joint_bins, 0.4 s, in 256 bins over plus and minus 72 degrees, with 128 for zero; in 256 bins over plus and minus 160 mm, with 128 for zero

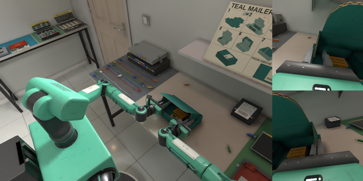R joints 79 35 -106 120 -9 -86 104, 635 -105 90, 98 1 -19, 0 -100 -1, 2. L joints 59 34 -84 120 -17 -85 87, 632 94 91, 98 2 -19, 2 -100 1, 34. Torso joints 590. Base. Camera 116 -423 895, 37 62 -69, 80 -59 -10

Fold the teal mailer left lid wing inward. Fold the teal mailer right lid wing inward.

128 128 128 128 128 128 128 1 128 128 128 129 128 127 128 94 128 128 128 128
